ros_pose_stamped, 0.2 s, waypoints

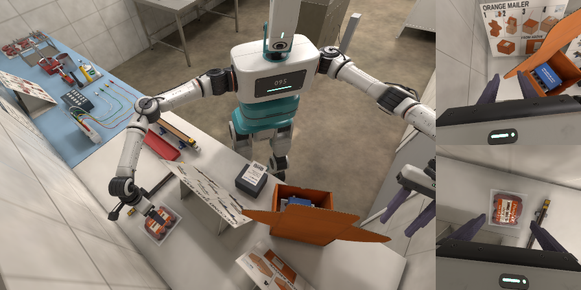R 449 -623 131, 0 0 -100, -73 -69 0, 128. L 706 154 315, 39 -42 -82, -74 -67 0, 50. Base. Camera 791 -305 975, -59 2 -81, 17 98 -11
right_pose: {position: {x: 0.4485, y: -0.6233, z: 0.1313}, orientation: {x: -0.918, y: 0.396, z: 0.000, w: 0.001}}
right_gripper: {position: 0.1276}
left_pose: {position: {x: 0.7061, y: 0.1541, z: 0.3147}, orientation: {x: 0.873, y: -0.386, z: 0.273, w: 0.119}}
left_gripper: {position: 0.0502}
base: {forward: 0.0000, left: 0.0000, turn_left: 0.000}

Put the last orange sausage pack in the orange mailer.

right_pose: {position: {x: 0.4509, y: -0.6261, z: 0.1273}, orientation: {x: -0.919, y: 0.395, z: -0.002, w: 0.000}}
left_pose: {position: {x: 0.7046, y: 0.1533, z: 0.3149}, orientation: {x: 0.874, y: -0.383, z: 0.272, w: 0.119}}
